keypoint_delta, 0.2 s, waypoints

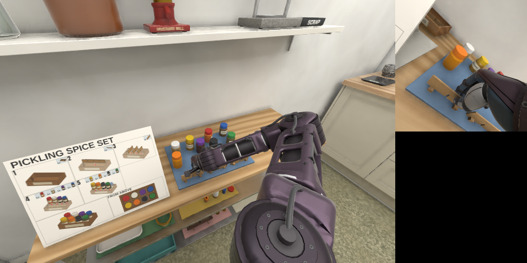R -6 552 413, 0 100 0, -35 0 94, 0, tips 13 32 104, 20 43 105, 5 44 105, -8 34 49, -18 33 44. Base. Head -50 38. Camera 603, 0 62 78, 100 0 0

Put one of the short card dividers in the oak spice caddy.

R501467500499501500499501500t501510497i498495498m500496498r500500500l500501499 B500500500
